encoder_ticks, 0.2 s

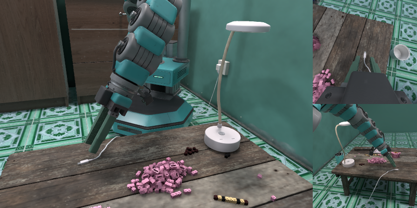R joints -5 16 -23 19 -3 13 82, 690 179 50, 43 -31 -85, -59 -81 0, 30. Torso joints 120. Camera 1024 488 338, -84 -37 -39, -41 91 3
1990,2225,1787,2268,2014,2198,2980,30,120

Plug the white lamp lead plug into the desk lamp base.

2008,2231,1778,2264,2008,2197,3002,30,119
